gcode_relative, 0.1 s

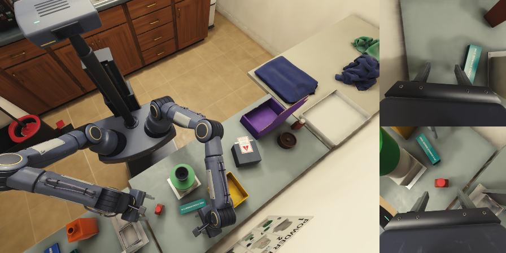R 486 -28 119, 24 34 -91, 81 -58 0, 72. L 636 158 45, 0 -34 -94, -100 -1 0, 61. Base. Camera 584 135 956, -41 17 -89, 41 91 -1

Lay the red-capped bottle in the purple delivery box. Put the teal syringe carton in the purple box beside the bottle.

T1 G91 G1 X-0.2 Y3.0 Z0.0 A0.1 B-0.2 C-1.2 S72.0
T2 G91 G1 X-5.9 Y2.8 Z9.0 A0.3 B0.5 C-2.0 S61.0
